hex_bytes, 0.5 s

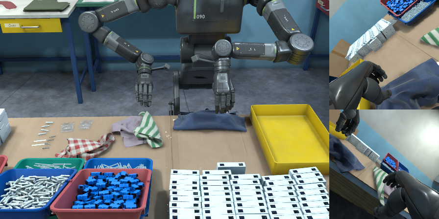R -78 774 1277, 1 83 -56, 3 -56 -83, 72, tips 15 3 125, 21 91 126, 4 91 126, -12 91 122, -27 90 108. L 198 716 1147, 0 100 0, 0 0 100, 32, tips 15 -24 125, 21 -70 126, 4 -70 125, -12 -68 122, -28 -70 110. Base. Camera 808, -1 53 85, 100 1 0

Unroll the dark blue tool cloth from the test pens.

AAAA3B6FCA928557841B17FF7F08018008008008008008008008008007F58127FC63181F7FC8097FD8941977FF9018058036FA8047FF6F68098056C680380D6E77C4800800800
